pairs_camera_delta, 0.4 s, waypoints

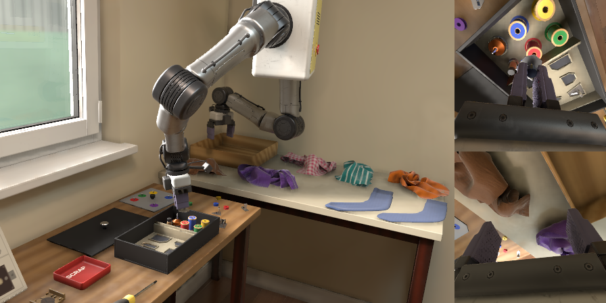R -29 -72 1952, -6 96 26, 79 -11 60, 94. L -142 161 1398, 8 95 30, 32 26 -91, 13. Base. Camera 638, 6 -96 -26

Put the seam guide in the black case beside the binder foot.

R: position x=+0 y=+0 z=+0 rotation rx=+0.1 ry=+0.0 rz=+0.0 | L: position x=-22 y=+50 z=-102 rotation rx=-0.7 ry=+12.6 rz=+3.4 grip=-13 | base forward=+0 left=+0 turn_left=+0.0
